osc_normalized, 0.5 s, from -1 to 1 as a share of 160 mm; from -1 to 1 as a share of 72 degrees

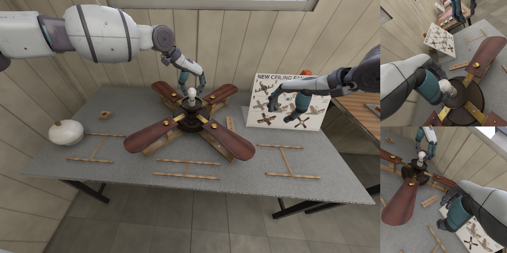R 646 -260 274, 1 0 -100, 85 52 1, 43, tips 21 26 153, 34 90 154, 9 90 155. L 772 97 244, 0 1 -100, -41 91 1, 36, tips 22 -29 153, 33 -85 155, 8 -85 154. Base. Camera 216 14 619, 66 11 -75, 16 -99 0

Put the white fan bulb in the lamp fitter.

[0.000, 0.000, 0.000, 0.000, 0.000, 0.000, 0.27, 0.000, 0.000, 0.000, 0.000, 0.000, 0.000, 0.000, 0.000, 0.000, -0.006, 0.003, 0.004, -0.003, -0.003, -0.648, 0.64, 0.000, 0.000, 0.000, 0.000, 0.000, 0.000, 0.000, 0.000, 0.000, 0.000, 0.000, 0.000]
